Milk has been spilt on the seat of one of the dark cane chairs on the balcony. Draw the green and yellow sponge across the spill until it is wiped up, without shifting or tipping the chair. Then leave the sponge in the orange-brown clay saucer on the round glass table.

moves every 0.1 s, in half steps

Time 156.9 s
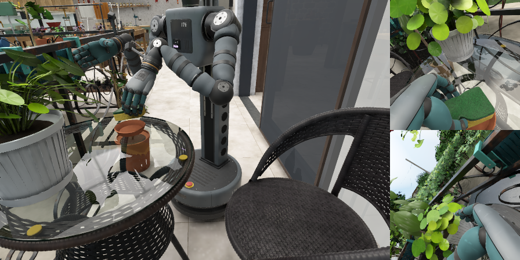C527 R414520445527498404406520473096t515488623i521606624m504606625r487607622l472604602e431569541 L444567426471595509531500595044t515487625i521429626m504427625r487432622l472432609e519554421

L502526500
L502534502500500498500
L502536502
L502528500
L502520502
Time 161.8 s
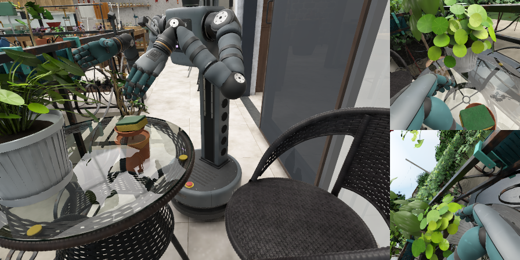C527 R414520445527498404406520473096t515488623i521606624m504606625r487607622l472604602e431569541 L452549423456588514531500595096t515511623i521396625m504396625r488395621l473400605e528547415

done
